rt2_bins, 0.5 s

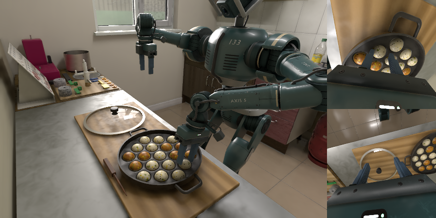R 375 -217 265, 0 0 -100, 0 100 0, 68. L 467 195 63, 23 -1 -97, 97 -2 23, 41. Base. Camera 828 568 508, -52 -73 -45, -82 57 2

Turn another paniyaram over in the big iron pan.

0 128 128 128 128 128 128 96 131 127 121 128 145 128 173 128 128 128
